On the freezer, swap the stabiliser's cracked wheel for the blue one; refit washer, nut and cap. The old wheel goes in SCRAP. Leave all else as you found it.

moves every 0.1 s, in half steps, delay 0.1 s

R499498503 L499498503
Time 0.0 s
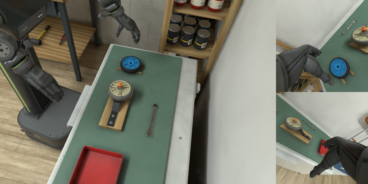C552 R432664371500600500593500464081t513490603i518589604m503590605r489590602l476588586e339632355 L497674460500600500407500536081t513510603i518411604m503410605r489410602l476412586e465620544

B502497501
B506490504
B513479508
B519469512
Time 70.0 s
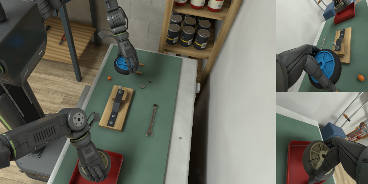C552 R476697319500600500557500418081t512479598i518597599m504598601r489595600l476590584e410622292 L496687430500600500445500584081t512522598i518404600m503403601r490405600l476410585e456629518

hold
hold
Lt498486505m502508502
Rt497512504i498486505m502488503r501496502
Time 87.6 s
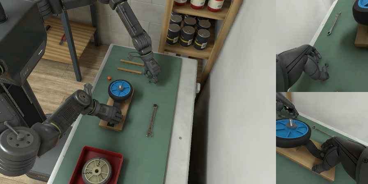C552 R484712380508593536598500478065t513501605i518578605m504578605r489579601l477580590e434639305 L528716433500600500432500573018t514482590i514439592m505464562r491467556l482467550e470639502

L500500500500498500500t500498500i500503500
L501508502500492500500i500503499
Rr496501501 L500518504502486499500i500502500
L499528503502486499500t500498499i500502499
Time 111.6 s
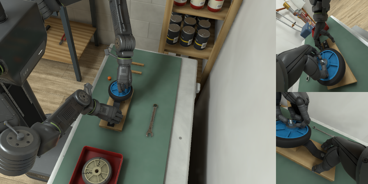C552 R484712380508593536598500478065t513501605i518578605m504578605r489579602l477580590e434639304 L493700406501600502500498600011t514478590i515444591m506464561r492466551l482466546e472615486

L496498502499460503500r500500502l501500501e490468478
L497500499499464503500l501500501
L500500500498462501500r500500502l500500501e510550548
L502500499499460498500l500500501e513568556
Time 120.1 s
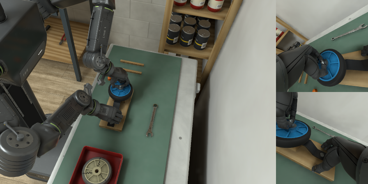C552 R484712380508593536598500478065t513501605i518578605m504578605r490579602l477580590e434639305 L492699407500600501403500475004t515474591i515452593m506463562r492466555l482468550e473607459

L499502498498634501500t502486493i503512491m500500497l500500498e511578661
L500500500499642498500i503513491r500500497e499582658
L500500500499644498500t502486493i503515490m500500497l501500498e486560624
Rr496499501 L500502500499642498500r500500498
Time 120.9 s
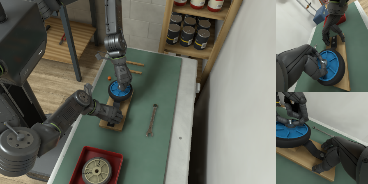C552 R484712380508593536598500478065t513501605i518578605m504578605r489578602l477580590e434639304 L493699406500600502464498593003t515472589i515451592m506463556r492466551l483467546e472616490

L501500497498600501500
L499500498499618503500
L497500499497632504500m500499498r500499499l500499499e528588453
Re499510498 L496500497497640504500
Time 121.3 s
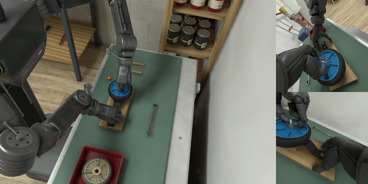C552 R483712380508593536598500479065t513501605i518578605m504578605r489579602l477580590e434639304 L493699406502600502519497598002t515472590i515451592m506463554r492466549l482467544e474631492

L495500498498646505500e528530398
L495500498498636505500e524496384
L496500500500594504500i504516490r500499499l500499500
L497500499499548503500
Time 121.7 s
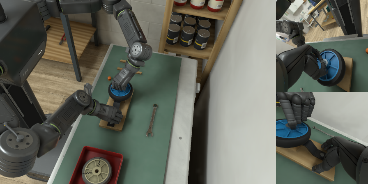C552 R484712380508593536598499479065t513501605i518578605m504578605r490578602l477580590e434640304 L492699405501600500584499554003t515472590i515451592m506462553r492466548l482466543e479638478

L498500501
hold
hold
Lt501487494r500499500
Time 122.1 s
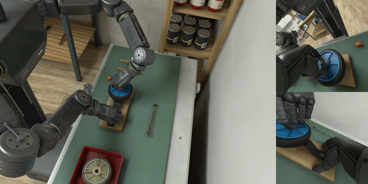C552 R484712380508593536598500479065t513501605i518578605m504578605r490578602l477580590e434640304 L492699405500600500594500535003t515472590i515451592m506462553r492465547l482465543e480636472

L498500501500496500500t500494497i501508496
L500500500500490500500t500500499i500501500r500501500e498492505
L500500500500470500500t500501500i500499500r500501500
L501500502500448500500t500502500i500498500
L501500502500418500500t500503500i500497499e488488563
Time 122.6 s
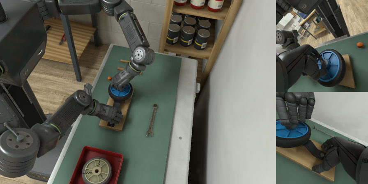C552 R484712380508593536598500479065t513501605i518578605m504578605r490579602l477580590e434640304 L492699405501600500591500540004t515473590i515451593m506462553r492465548l482465543e479635473

L503500501500394500500t500504500i499496499
L503498501500380500500i499494499m500501504r500500502l500501503e474456579
L501500502498374501500m500502506r500501505
L502498504497372499500t500500501i500498500m500501506
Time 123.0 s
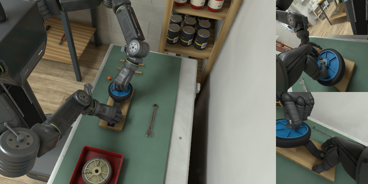C552 R484712380508593536598500479065t513501605i518578605m504578605r489578602l477580590e434640304 L493699406501600501557498582010t515477590i515446591m506463554r492465548l482466544e477632485

L500498500497376499500m500500505l501502503
L497496499496402500500m499499504r500500502
Rr496499501 L498496501496430500500e475388434
L499496503498450501500r500500502l500500501e483434455
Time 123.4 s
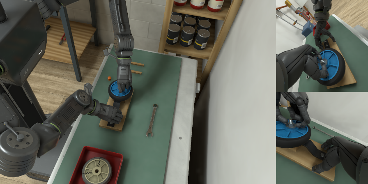C552 R484712380508593536598500478065t513501605i518578605m504578605r489579602l477580590e434640304 L493700406501600502490499599011t515477591i515444591m505464561r492466553l482468548e472613486

Rr496499501 L496498502499460503500e496490497
L497500499499462503500r500500502
L500500500498462501500l500499501
L502500499499452498500
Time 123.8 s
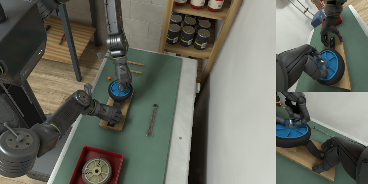C552 R484712380508593536598500479065t513501605i518578605m504578605r489579602l477580590e434640304 L492699406499600501464499593011t515477591i515444591m505463562r492466555l482468549e470607483

Rr497499501 L501500502499426498500
L501498502499398498500e519560502
L503496501499380498500
L500496500499372498500e527524432
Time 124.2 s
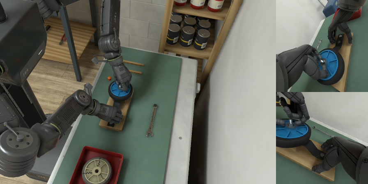C552 R484712380508593536598500478065t513501605i518578605m504578605r489579602l477580590e434640304 L492700407499600501431499573011t515477591i515444591m505463562r492466556l482467550e473618489

L497498499499372498500e522492398
L495500498502372499500e509456362
L496500500502372499500e491428342
L496500500504382498500e480430357
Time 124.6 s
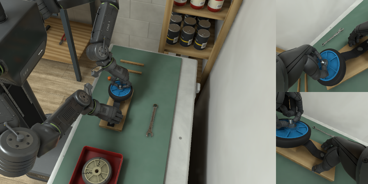C552 R484712380508593536598500478065t513501605i518578605m504578605r489578602l477580590e434640304 L493699407499600499400499507011t515477591i515444591m505463562r492466556l482467550e476618475

L496498502504420498500
L498498501
Rr496500502 L499498503502486499500
L501500502500496500500
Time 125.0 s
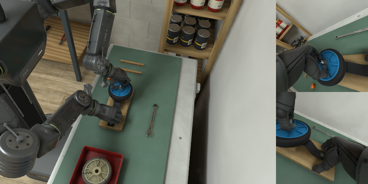C552 R484712379508593536598500479065t513501605i518578605m504578605r490579602l477580590e434640304 L492699407500600500410500456011t515477591i515444591m505463562r492466556l482467550e474610457

L500500500
Rr496500501 Lt500499500i500501500
L500500500500506500500t500495500i500505500
L500500500500516500500
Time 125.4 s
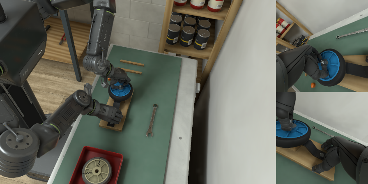C552 R484712379508593536598499478065t513501605i518578605m504578605r490579603l477580590e434640304 L492699407500600500411500454010t515476591i515444591m505463562r492466556l482467550e474610456

Rr495500500 L500500500500518500500i501505500
L500500500500516500500t499500500i501505500
L500502500500524500500t500504500i501505500e498494510
L500502500500538500500i500505500
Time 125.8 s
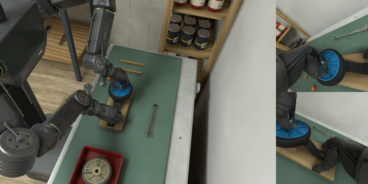C552 R484712380508593536598500478065t513501605i518578605m504578605r490579602l477580590e434640304 L492699407500600500407500463004t515473591i516450592m505463562r492466556l482467550e474610458

L503500501500568500500t500497498i500503498r500500499
L502500499500600500500t501490495i502508494m500500498r500500498l500500498e503512594
L501500497498624501500t502485493i503513491m500500497r500500497e508548641
L501500497498636501500t502486493l501500498e504576656
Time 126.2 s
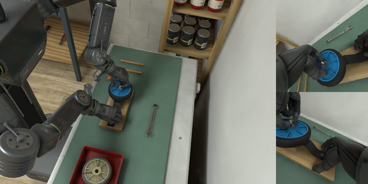C552 R484712380508593536598500479065t513501605i518578605m504578605r489579602l477580590e434640304 L493699407499600500400499505004t514473590i516452591m505463561r492466554l482467549e473609465

L502500499500638500500t502486494i502514492m501500497r500500498l501500498e493574643
L500502500500638500500r500500498e485552607
L500502500499626498500t502486493i503514491m500500497r500500498l500500498
L500502500496606500500r500500498l500500498
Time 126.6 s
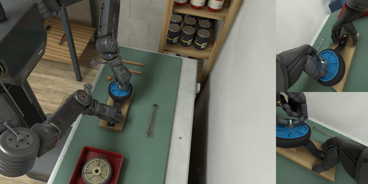C552 R484712380508593536598500478065t513501605i518578605m504578605r489579602l477580590e434640304 L493699406499600502435497576003t514472590i515451592m506463558r492466552l483467546e473619488

L502502499496588500500e497494504
Rr496500501 L503502496497580499500m500500498r500500498l500499498e507550519
L503502496497586499500
L501502497498598501500
